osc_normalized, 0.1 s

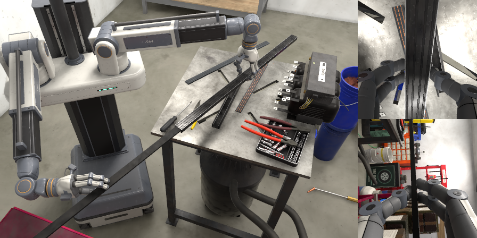R 646 68 130, 21 98 1, 0 -1 100, 0, tips 0 -12 145, 12 4 145, -12 5 146. L 234 728 119, 4 1 -100, -84 -54 -4, 29, tips 0 23 145, 12 -23 146, -12 -23 147. Camera 1232 178 1010, -67 16 -73, 25 97 -2

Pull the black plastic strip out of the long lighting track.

[0.076, -0.121, 0.001, 0.000, 0.000, 0.000, 1.00, 0.000, 0.000, 0.000, 0.000, 0.000, 0.000, 0.000, 0.000, 0.000, -0.009, 0.012, 0.001, 0.000, 0.000, 0.000, 0.78, 0.000, 0.000, 0.000, 0.000, 0.000, 0.000, 0.000, 0.000, 0.000]
